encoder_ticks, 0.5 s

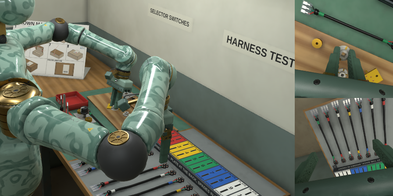R joints 104 72 -82 124 145 -126 97, 380 -322 234, 0 0 -100, 0 100 0, 110. L joints 103 32 -115 74 141 -96 77, 527 227 88, -23 -4 -97, -20 98 1, 17. Torso joints 333. Base. Camera -77 -1044 764, 47 78 -41, 87 -49 6
3234,2868,1114,3455,3693,618,3156,110,3222,2413,741,2891,3648,959,2924,17,333,0,0,2048

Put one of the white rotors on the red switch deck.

3234,2867,1114,3456,3692,618,3157,110,3378,2637,699,3243,3658,934,3091,11,333,0,0,2048
